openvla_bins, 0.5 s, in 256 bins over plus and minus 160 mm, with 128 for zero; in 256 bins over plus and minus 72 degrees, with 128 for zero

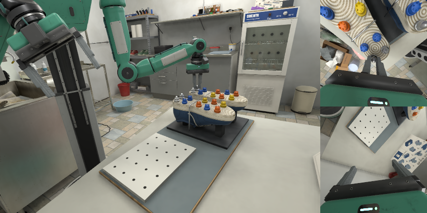R -199 -65 388, 52 82 23, 83 -56 10, 110. L 201 -111 933, 7 93 36, -100 7 0, 16. Base. Camera 439, -7 -92 -38

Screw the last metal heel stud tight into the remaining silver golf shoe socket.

128 128 128 128 128 128 255 128 127 128 134 213 162 0 128 128 128
